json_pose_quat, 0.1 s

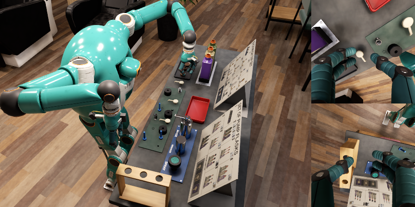R 269 -434 1092, 0 0 -100, -26 97 0, 36, tips 0 -27 145, 12 26 147, -12 26 147. L 390 267 939, 1 3 -100, -60 -80 -3, 28, tips 0 23 145, 12 -22 146, -12 -22 146. Base. Camera 605 -985 1866, -23 69 -69, 95 31 0
{"right": {"position": [0.269, -0.434, 1.092], "rotation": [0.002, 0.132, -0.991, 0.002], "gripper": 0.036, "thumb": [0.000, -0.027, 0.145], "index": [0.012, 0.026, 0.147], "middle": [-0.012, 0.026, 0.147]}, "left": {"position": [0.390, 0.267, 0.939], "rotation": [0.018, -0.949, 0.316, -0.002], "gripper": 0.028, "thumb": [0.000, 0.023, 0.145], "index": [0.012, -0.022, 0.146], "middle": [-0.012, -0.022, 0.146]}, "base": [0.000, 0.000, 0.000]}

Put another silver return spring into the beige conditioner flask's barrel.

{"right": {"index": [0.012, 0.026, 0.146]}, "left": {"position": [0.371, 0.236, 0.910], "rotation": [0.015, -0.948, 0.317, -0.002], "thumb": [0.000, 0.022, 0.145]}}
